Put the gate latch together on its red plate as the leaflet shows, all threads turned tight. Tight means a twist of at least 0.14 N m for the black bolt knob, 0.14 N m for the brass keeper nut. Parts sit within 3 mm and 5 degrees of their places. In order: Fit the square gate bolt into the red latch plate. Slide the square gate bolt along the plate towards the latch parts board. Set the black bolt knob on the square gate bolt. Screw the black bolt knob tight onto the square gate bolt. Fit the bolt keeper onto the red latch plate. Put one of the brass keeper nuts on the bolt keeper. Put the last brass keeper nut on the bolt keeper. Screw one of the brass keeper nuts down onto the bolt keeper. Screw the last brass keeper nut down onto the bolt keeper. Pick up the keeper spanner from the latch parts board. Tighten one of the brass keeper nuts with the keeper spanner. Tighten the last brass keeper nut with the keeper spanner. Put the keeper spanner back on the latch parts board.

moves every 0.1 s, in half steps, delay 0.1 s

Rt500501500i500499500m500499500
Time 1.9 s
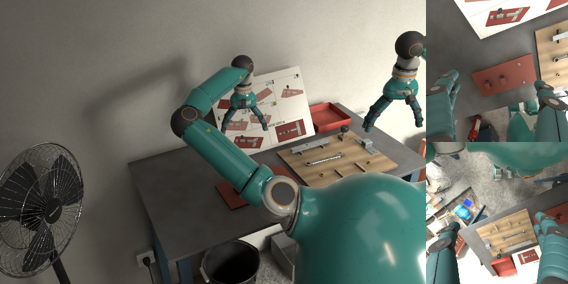C534 R617654490499600501400500499126t500425646i512574647m488574647e686623487 L513684544500600500600500500126t500575645i512426647m488426647e470640483

R511508509500508500500t500509500i500491500m500491500 L487500491
R526522526500520500500t500512500i500488500m500488500 L466500475
R544538546500534500500t500511500i500489500m500489500 L439500455
R562550562500546500500t500508499i500490499m500490499 L415500440
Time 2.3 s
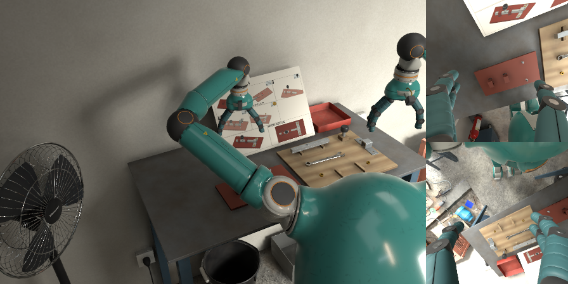C534 R622658496499600501401499513109t500436646i512562647m488562647e691627486 L506684538500600501600500500126t500575645i512426647m488426647e465642477

R573558572500554500500t500507500i500489500m500489500 L404500432
R578562578501556498500t500506500i500489500m500489500 L400500430
R578562578499556497500t500506500i500488500m500488500e542538480 L414498438
R576560577499558497500t500507500i500489500m500489500 L433500453
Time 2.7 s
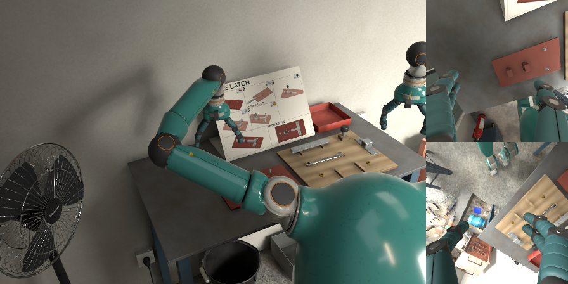C534 R638671512500600500414500552090t500444646i512550647m488550647e702637483 L486683524501600501600499500126t500575645i512426647m488426647e454651460

R578562578501558498500t500507500i500489500m500489500 L459500471
R579564581501558498500t500508500i500488500m500488500 L483500489
R577562579501558498500t500509500i500488500m500488500
R575562578503558499500t500509500i500488500m500488500
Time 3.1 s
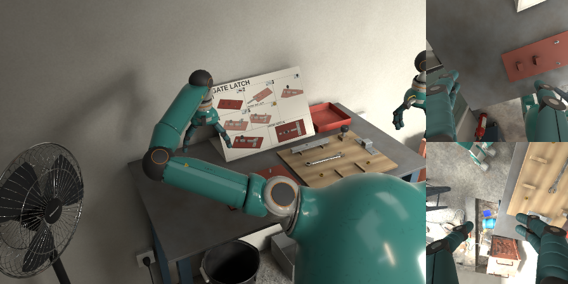C534 R654685530500600500445501583067t500452646i512537647m488537647e708644481 L480683520500600501600500500126t500575645i512426647m488426647e452653456

R578562578503558499500t500509500i500489500m500489500
R576562577501556498500t500509500i500495500m500495500
R574560577501556498500t500512500i500496500m500496500e496514517 L500500500
R574560577501556498500t500512500e491514525
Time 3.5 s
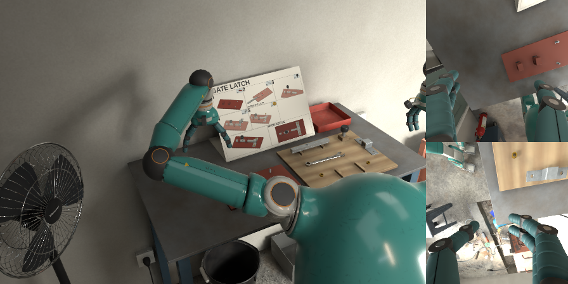C534 R671698547500600499485501599048t500463646i512528647m488528647e708649484 L480684520500600501600500500126t500575645i512426647m488426647e452653456

R564550566503548499500t500504499i500495499m500495499e491514525
R548540551503536499500t500513496i500488497m500488497
R527522532503522499500t500505499i500497499m500497499
R510510514t500513497i500493498m500493498
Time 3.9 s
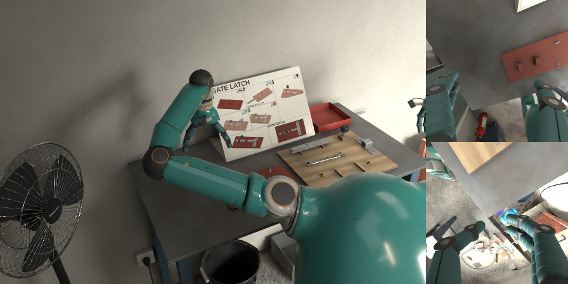C534 R681706558500600500512500599030t500474644i512521645m488521645e707652487 L480684520500600501600500500126t500575645i512426647m488426647e452653456

Rt500497502i500506502m500506502
Ri500506501m500506501
R500498500500500500500
hold
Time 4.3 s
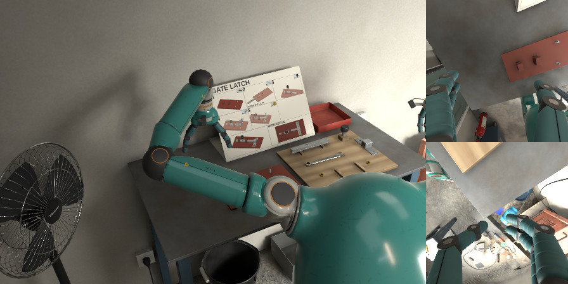C534 R682707559500600500514500599034t500474645i512525646m488525646e706652488 L480684520500600501600500500126t500575645i512426647m488426647e452653456

B500500501
R498500499 B499503509
B497508522
B496514536
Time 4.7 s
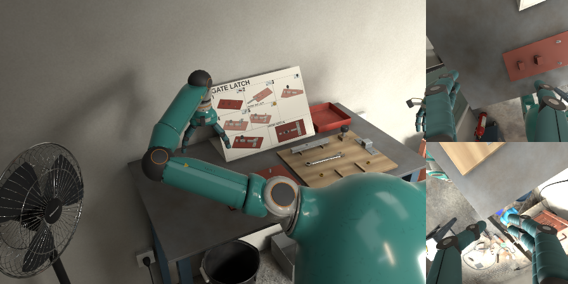C534 R677707561500600500511500599036t500473646i512526646m488526646e703652491 L477683516500600500600500503126t500575645i512426647m488426647e450653451

B494518549
B493522560
B491524568
B490526572
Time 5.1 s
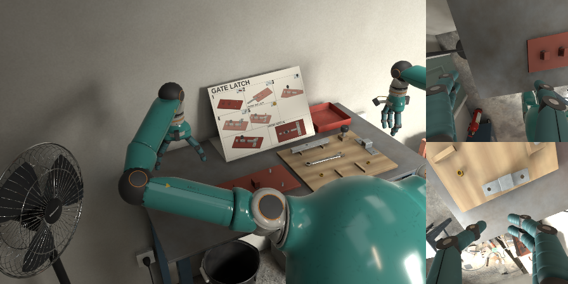C534 R642707571500600500494500600036t500473646i512526646m488526646e680652507 L453684493500600501598500520126t500575645i512426647m488426647e438653424

B490526574
B491526572
B492524567
B493521559
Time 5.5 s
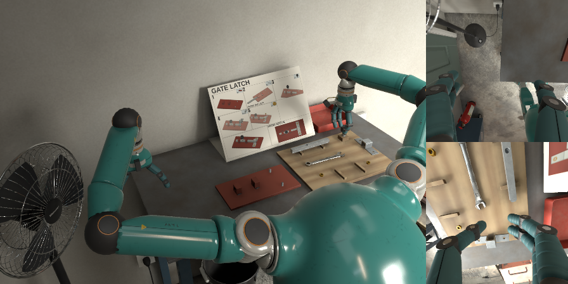C534 R597707575500600500472500596036t500473646i512526646m488526646e649652520 L429684457500600501591499541126t500575645i512426647m488426647e430653387

B494517548
B495512535
B497507521
hold
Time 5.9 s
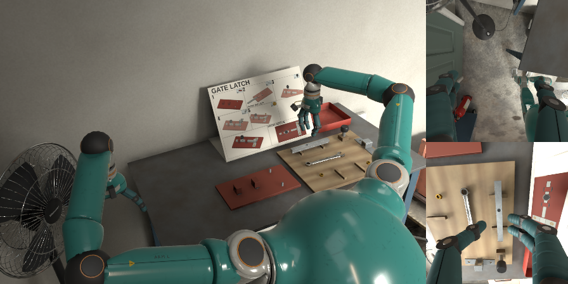C534 R574707572500600500462500592036t500473646i512526646m488526646e631652525 L420684437500600501586499551126t500575645i512426647m488426647e429653368

hold
R502526504t500501500i500499500m500499500 B500500500
R502548504t500503499
R502562504500502500500t500507498i500496499m500496499
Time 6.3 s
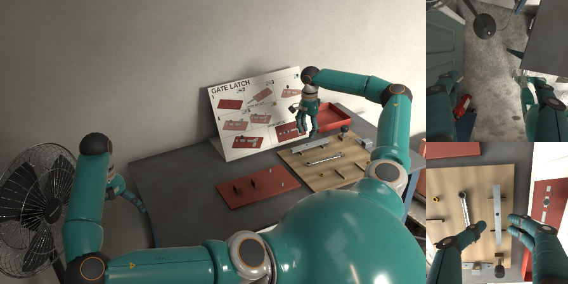C534 R574711573500600500462500592036t500473646i512526646m488526646e632653525 L421683437500600501586500551126t500575645i512426647m488426647e429653368

R502564504t500502500i500499500m500499500
R502558504t500498501
R502544501
R500524500
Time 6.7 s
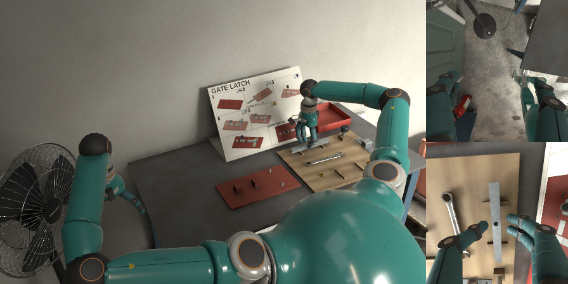C534 R575724574500600500462500593033t500475646i512525646m488525646e632658526 L421684437500600501586500551126t500575645i512426647m488426647e429653367

Rt500499500
R500500500
hold
Rt500505500i500497501m500497501
Ri500496501m500496501
Rt500505500i500496500m500496500
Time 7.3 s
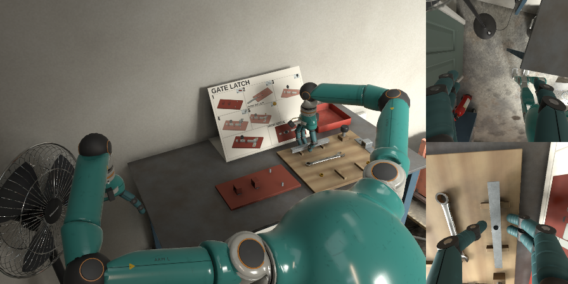C534 R575725574500600500462500593031t500476646i512524647m488524647e632658526 L421684437500600501586500551126t500575645i512426647m488426647e429653367

Rt500505500i500494500m500494500
Rt500505500i500494500m500494500
Rt500505500
Rt500505500i500494500m500494500
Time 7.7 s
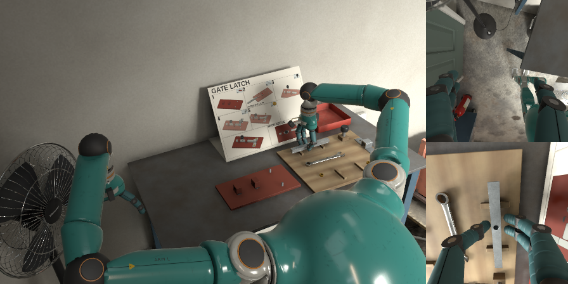C534 R575725574500600500462500593019t500482646i512518647m488518647e632658526 L421684437500600501586500551126t500575645i512426647m488426647e429653367

Rt500503500i500494500m500494500
Rt500500499i500494500m500494500
Rt500506498i500495498m500495498
Rt500520491i500487494m500487494
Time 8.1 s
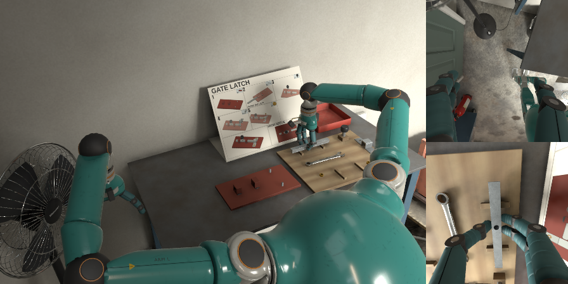C534 R575725574500600500462500593013t500483646i512513647m488513647e632658526 L421684437500600501586500551126t500575645i512426647m488426647e429653367

Rt500531483i500479489m500479489
Rt500533480i500476487m500476487
Ri500475487
Rm500475487
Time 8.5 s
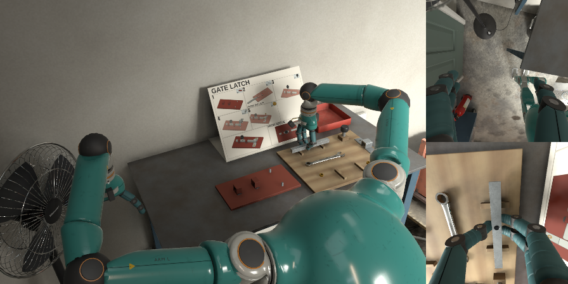C534 R575725574500600500462500593009t500486645i512513647m488512647e632658526 L421684437500600501586500551126t500575645i512426647m488426647e429653367

Rt500531482
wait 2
R500496500
R500482500
R500466500
R500456500
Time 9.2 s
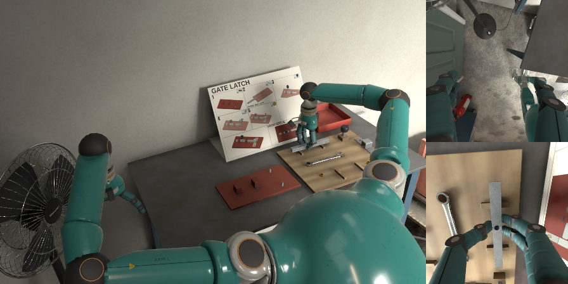C534 R575723574500600500462500593009t500486645i512513647m488513647e632657526 L421684437500600501586500551126t500575645i512426647m488426647e429653367

R500456500e495480497
R500472500
hold
hold
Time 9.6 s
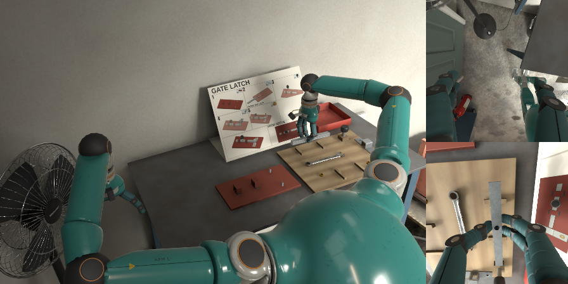C534 R575716574500600500462500593009t500486645i512513647m488513647e632655525 L421684437500600501586500551126t500575645i512426647m488426647e429653367

hold
R480492487
R457488471
R428488453501500498500
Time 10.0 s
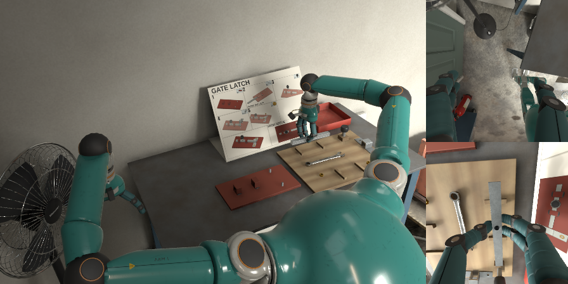C534 R572716572500600500462500593009t500486645i512513647m488513647e630654526 L421683437500600501586500551126t500575645i512426647m488426647e429653367

R408494440
R398498433e442486515
R393498430501498498500e434484514
R393498430e427486512
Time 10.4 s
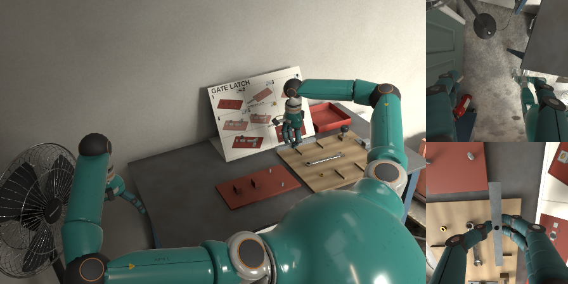C534 R553715559501600501462500593009t500486645i512513647m488513647e618652529 L421684437500600501586500551126t500575645i512426647m488426647e429653367

R393498430e419490511
R396498432e416492507
R395498431e410494503
R396498429500498500500e400492496
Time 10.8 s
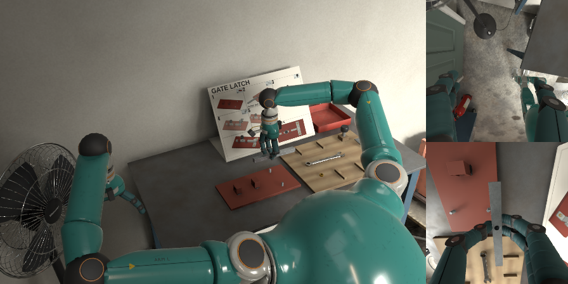C534 R530715543502600501462500592009t500486645i512513647m488513647e600650530 L421683437500600501586500551126t500575645i512426647m488426647e429653367

R396498429499498497500e400494489
R395498431e397498482
R393498430e395500474
R396498429e395502467
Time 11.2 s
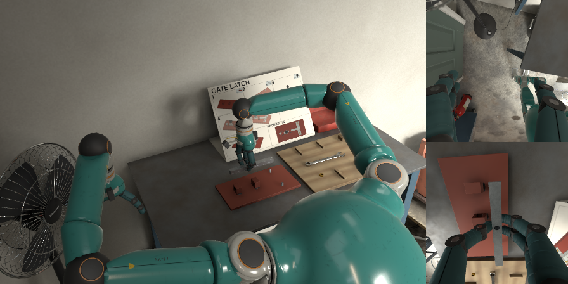C534 R507715527503600501461501592009t500486645i512513647m488513647e577650526 L421684437500600501586500551126t500575645i512426647m488426647e429653367

R396498429503498499500e394504457
R396498429e391508447
R396500429e394514440
R403508436500500500500e403522436
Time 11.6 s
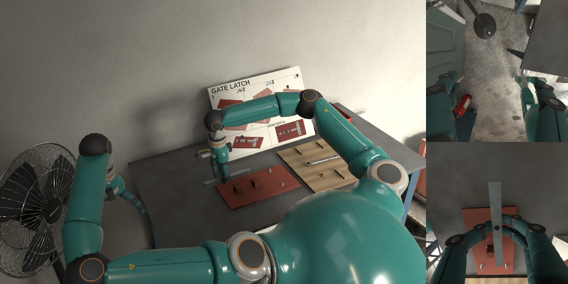C534 R488715514504600502460500592009t500486645i512513647m488513647e560651518 L421684437500600501586500551126t500575645i512426647m488426647e429653368

R421524446t500530483m500474486e419530442
R453540466e447532465
R480544487e479526488
R496528499e496512499
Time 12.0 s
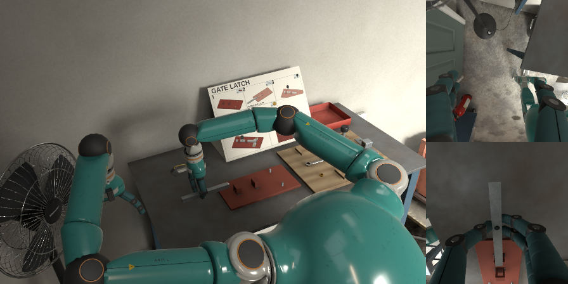C534 R471720502505600502460500592009t500486645i512513647m488513647e543657506 L420684437500600501586500551126t500575645i512426647m488426647e429653367

R502510501
hold
hold
R516506505501500498500
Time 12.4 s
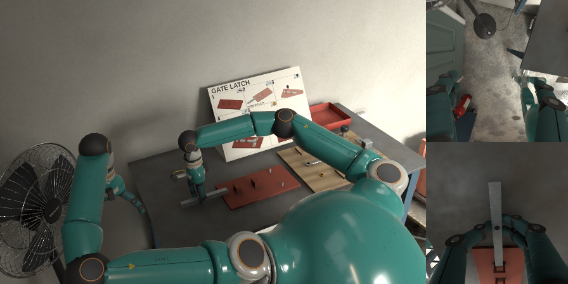C534 R470724501504600502460500592009t500486645i512513647m488513647e542658506 L421684437500600501586500551126t500575645i512426647m488426647e429653367

R528512511503500499500
R530512513
R527506510
R522502507501500498500
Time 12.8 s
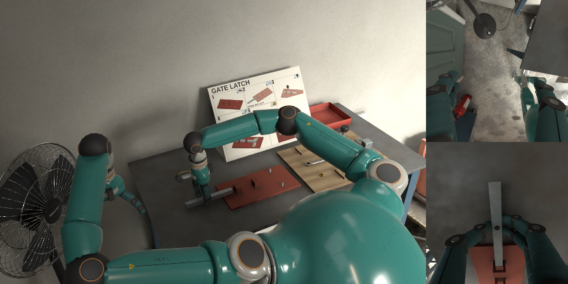C534 R475726504504600503460499592009t500486645i512513647m488513647e546658510 L421684437500600501586500551126t500575645i512426647m488426647e429653367

R521498509
R528496511
R538496515
R547496519e545484527
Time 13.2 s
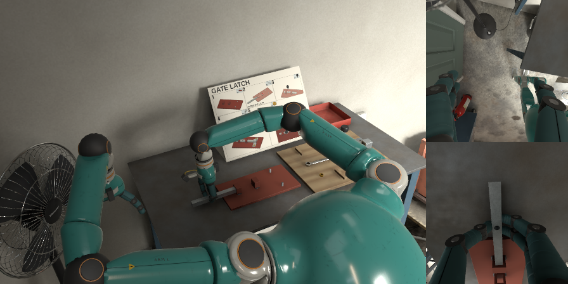C534 R481727506504600504460498592009t500486645i512513647m488513647e553656515 L420684437500600501586500551126t500575645i512426647m488426647e429653367

R552498522e547482526
R549498520
R544498517
R534494513
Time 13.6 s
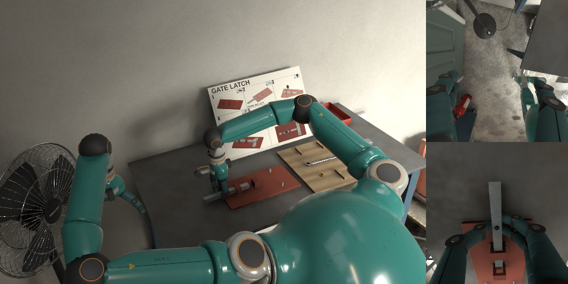C534 R491727511504600504460498592009t500486645i512513647m488513647e562654521 L421684437500600501586500551126t500575645i512426647m488426647e429653367

R525498509
R514498504
hold
hold
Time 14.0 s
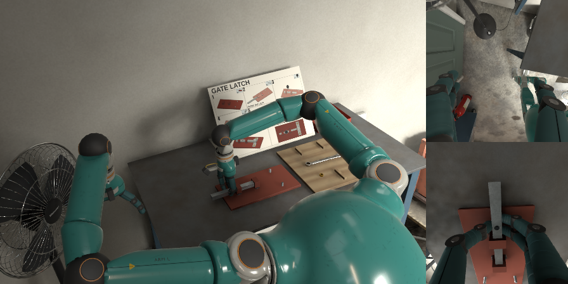C534 R496727513504600503460499592009t500486645i512513647m488513647e566653523 L421684437500600501586500551126t500575645i512426647m488426647e429653367

hold
R500500500t500516493i500486494m500486494
Rt500499500i500499500m500499500
Rt500499500i500501500m500502500
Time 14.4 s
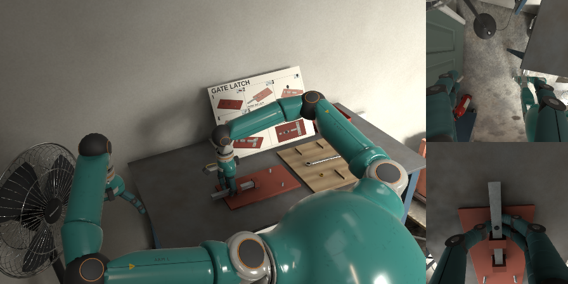C534 R496727513504600503460499592011t500485645i512513647m488513647e566653523 L421684437500600501586500551126t500575645i512426647m488426647e429653367

Rt500498500i500503500m500503500
Rt500498500i500504500m500504500
Rt500493500i500509500m500509500
Rt500492500
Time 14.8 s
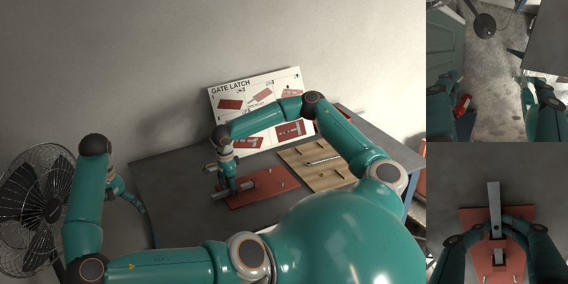C534 R496727513505600504460499592019t500481645i512517647m488517647e566653522 L421684437500600501586500551126t500575645i512426647m488426647e429653367

Rt500495500
Rm500502500
hold
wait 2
R489498495499500502500
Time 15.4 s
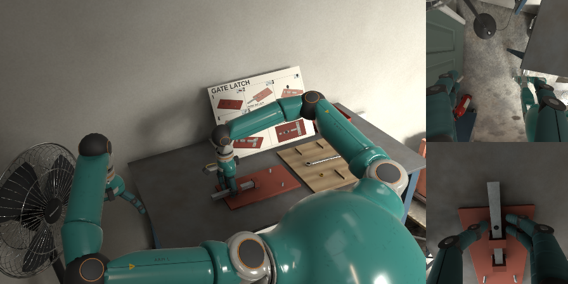C534 R496727513505600504460499592030t500476645i512523647m488523647e566653522 L421684437500600501586500551126t500575645i512426647m488426647e429653367

R470498487498500503500
R448498480497500505500
R433498475496500507500
R424498469497500505500e439514465
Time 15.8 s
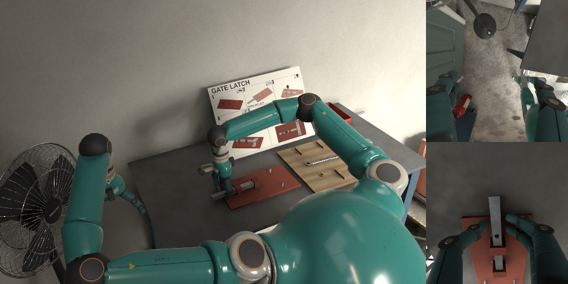C534 R488726509502600502460499592030t500476645i512523647m488523647e558656519 L421684437500600501586500551126t500575645i512426647m488426647e429653367

R422500463e430512454
R445500459499500502500e449506461
R489500459
R519500474
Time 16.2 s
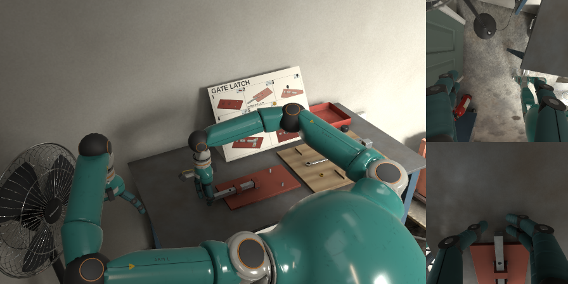C534 R475726502501600500460500592030t500476645i512523647m488523647e548658512 L420684437500600501586500551126t500575645i512426647m488426647e429653367

R529500495
R534500510
R544500517
R552500522m500500499
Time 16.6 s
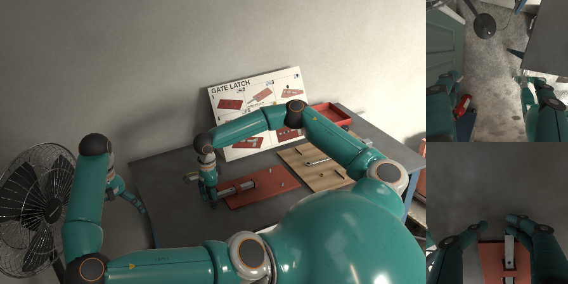C534 R481726500500600500460500592030t500476645i512523647m488523647e555655517 L420684437500600501586500551126t500575645i512426647m488426647e429653367

R554500524e546486525
R547500519
R533498512
R517500507
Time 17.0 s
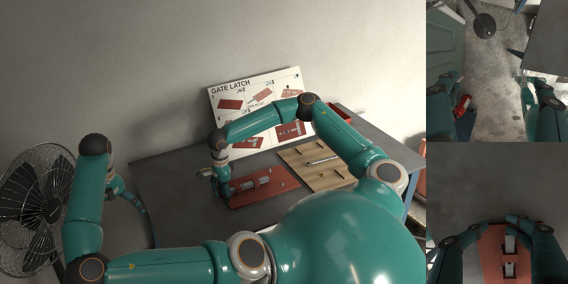C534 R492726505500600500460500592030t500476645i512523647m488523646e564653521 L421683437500600501586500551126t500575645i512426647m488426647e429653367

R507500504
hold
hold
hold
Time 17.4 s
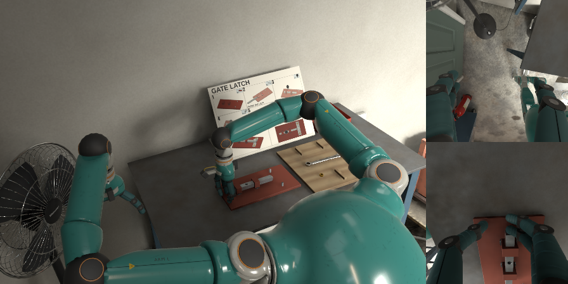C534 R493726505500600500460500592030t500476645i512523647m488523646e565653522 L421684437500600501586500551126t500575645i512426647m488426647e429653367

R495476497t500491500i500508499m500509500
R492448497t500490500i500510499m500511500
R496426499i500509500m500509500
R506422506500498500500
